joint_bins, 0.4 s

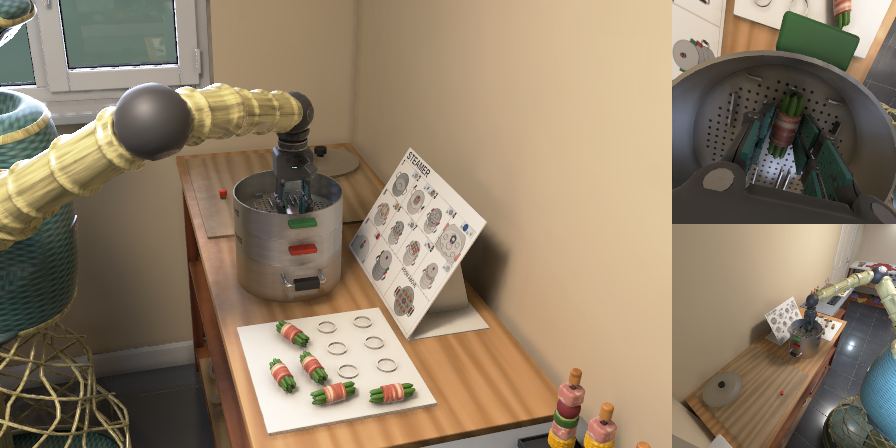R joints 129 28 59 106 -59 -73 -36, 687 -36 194, 0 1 -100, -99 -16 0, 37. Torso joints 578. Base. Camera 598 -1535 927, 11 88 -45, 99 -11 3

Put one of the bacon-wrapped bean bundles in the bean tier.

132 130 134 125 133 119 123 84 129 128 128 128
